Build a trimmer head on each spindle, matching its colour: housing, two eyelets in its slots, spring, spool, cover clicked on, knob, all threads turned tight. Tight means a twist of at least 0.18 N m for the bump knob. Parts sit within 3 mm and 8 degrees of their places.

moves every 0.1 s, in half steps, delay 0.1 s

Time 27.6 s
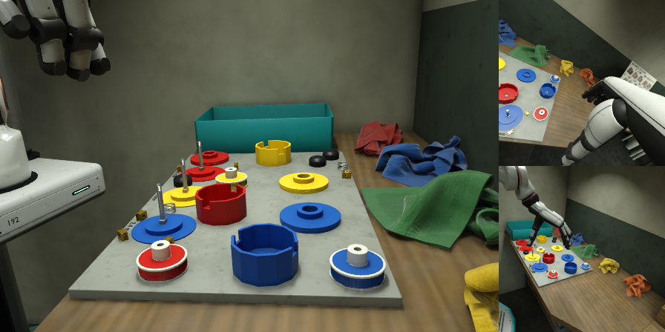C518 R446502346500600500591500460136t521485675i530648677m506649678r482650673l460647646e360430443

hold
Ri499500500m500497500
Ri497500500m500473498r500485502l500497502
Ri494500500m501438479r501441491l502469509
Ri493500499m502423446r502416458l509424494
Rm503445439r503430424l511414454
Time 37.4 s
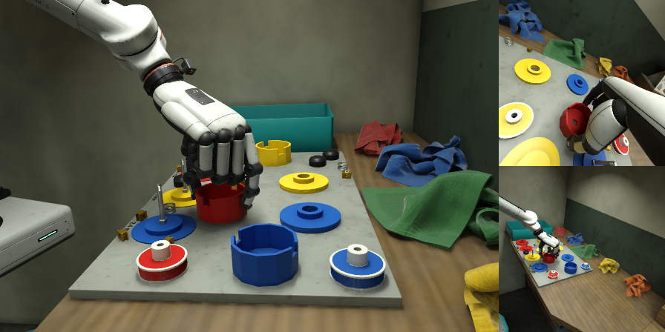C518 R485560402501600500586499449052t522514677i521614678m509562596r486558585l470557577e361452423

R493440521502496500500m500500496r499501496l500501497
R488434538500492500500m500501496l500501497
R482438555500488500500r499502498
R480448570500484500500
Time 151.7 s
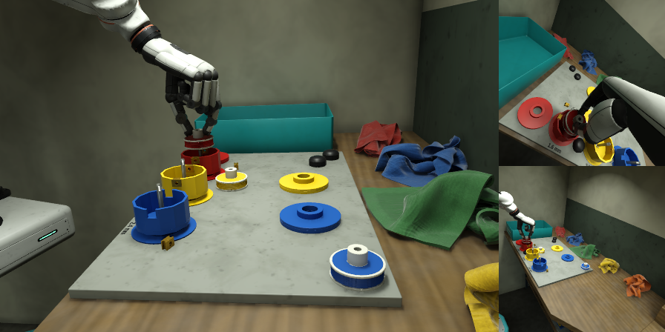C518 R469545459501600500599499489007t522547676i522586678m509564589r485561579l469559572e342451422

R498516498
R498518498
R500522500
R500520500
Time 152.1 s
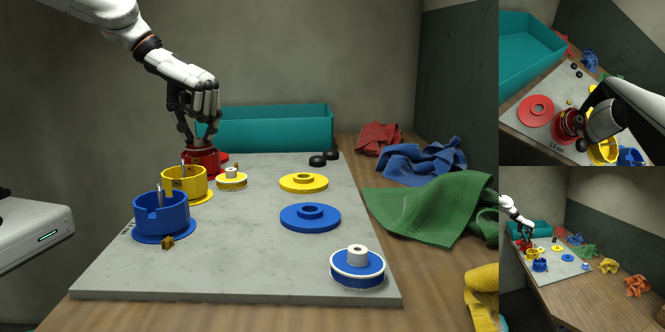C518 R469549459501600501599499489007t522547676i522586678m509564589r485561579l469559572e344451423

R498514498
hold
R500502498
hold
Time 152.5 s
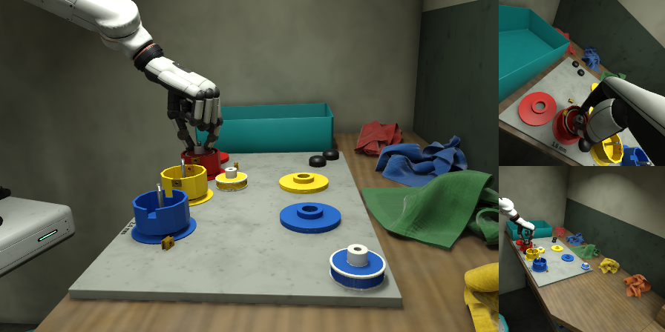C518 R469553459501600501599499489007t522547676i522586678m509564589r485561579l469559572e345451423

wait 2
Rt500506499i501494499
R498498498t500499500i500499500
Ri500501500
Rt500498500i500501500
R500498498500498500500t500499500i500502500
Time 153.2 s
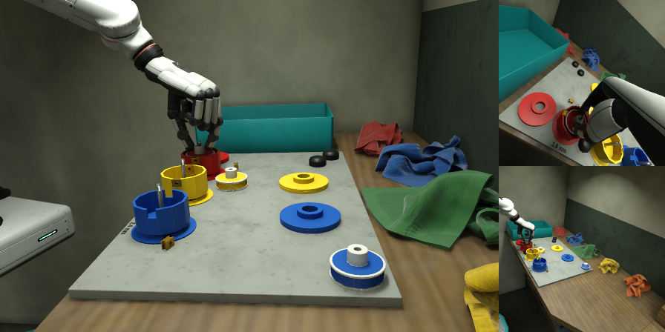C518 R469553459501600501599499489009t521545676i522587678m509564588r485561579l469559572e345451423

Rt500498500i500503500
Rt500493500i499508500m500498506r500498505l501498505
Rt500493500m500499506l500498505
Rm500498511r500497509l501498508
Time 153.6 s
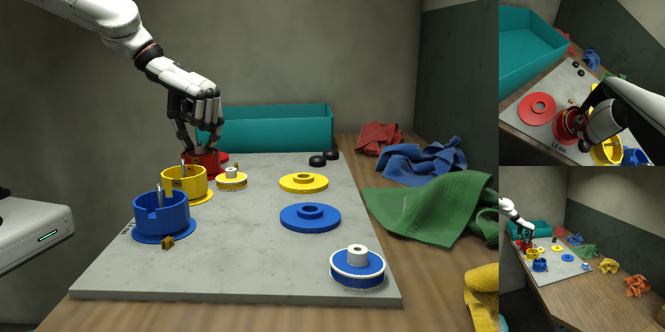C518 R469553459501600500599499490016t521540676i522594678m509563592r486560582l469558575e345451423

Rm500500507r500499506l501499506
R498496498t500499500r500500505l500500504
R498486498m500500503r500500503l500500502
R500470500498502500500t500503500i500497500m499500506r500499504l501499503
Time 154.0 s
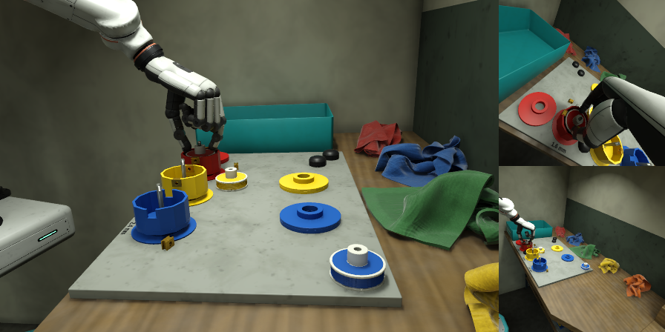C518 R469553459501600500599499490021t521537676i521597678m509562600r486558590l469556581e345451423

R513456506488504502500t500509500i500491500l501499503
R528452514476504504500t500501500i500498500
R542470522466504505500t501505499i501494499m500500499r500500499l501500499
R551490527460506506500t500502500i500496500m500500501r500500501l501500500
